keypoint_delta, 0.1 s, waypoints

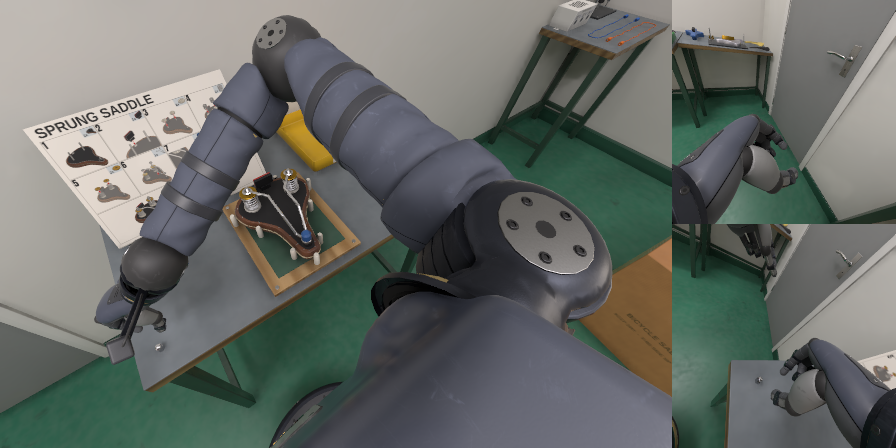R -338 524 157, 0 100 -3, -100 0 -4, 14, tips 15 26 124, 15 66 125, 6 43 75, -10 40 66, -21 39 60. L -566 486 6, -32 67 67, 90 0 43, 19, tips 15 -23 125, 15 -70 125, 7 -44 74, -10 -41 66, -21 -39 60. Base. Head -50 53. Camera 1417, 0 80 59, 100 0 0

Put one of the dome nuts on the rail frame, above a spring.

R484538481500499511500499504t500500499i500500500m500500500r500500500l501500499 L499501500506499502498499498t500499500i499500500m500500500l500500500 B500500500 E501500
